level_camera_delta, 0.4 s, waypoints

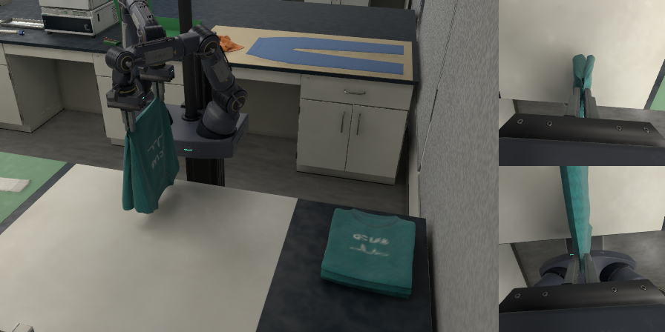R -317 741 1643, 0 100 0, -97 0 25, 8. L -376 742 1417, 1 100 0, -97 1 26, 6. Base. Camera 1128, 0 53 85, 100 0 0

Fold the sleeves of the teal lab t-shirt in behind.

R498496503499495500497 L509496501499495501498 B500500500
